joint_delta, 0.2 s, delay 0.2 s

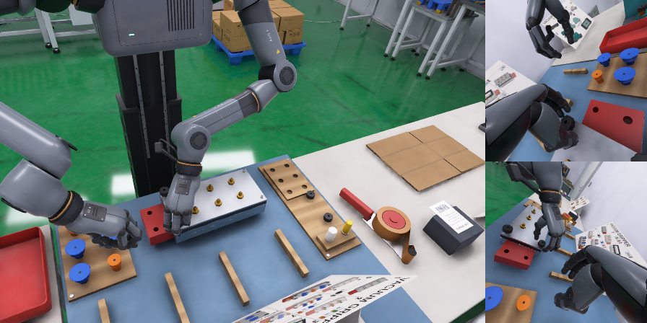R joints 45 82 -73 114 104 -31 -44, 476 -236 183, 0 1 -100, 35 94 1, 39, tips 17 19 123, 26 74 125, 6 75 124, -13 40 67. L joints 26 26 -76 101 1 -57 54, 421 -81 105, 0 0 -100, -82 58 0, 39, tips 17 -19 124, 26 -74 124, 6 -75 125, -13 -40 66. Torso joints 859. Base. Camera 937 -230 821, -62 39 -68, 46 88 9

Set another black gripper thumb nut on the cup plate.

R501500499501498500503501t500500500i500500500m500500500r500500500 L493568527596525467487499t500500500i500500500m500500501r500500500 B500500500
